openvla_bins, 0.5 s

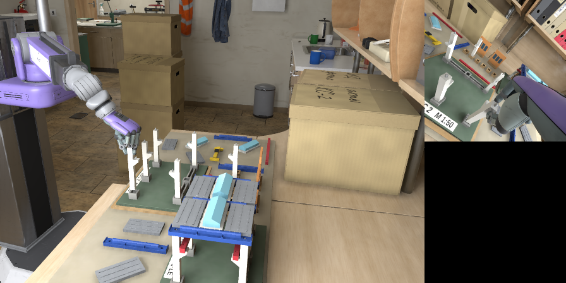R -257 30 1159, -2 92 38, 98 9 -16, 0, tips 15 33 122, 16 59 122, 7 32 70, -8 28 65, -16 31 57. Base. Camera 673, 2 -92 -38

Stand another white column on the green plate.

130 136 130 130 134 131 0 128 128 128 128 128 128 128 128 128 128 128 128 128 128 128 128 128 128
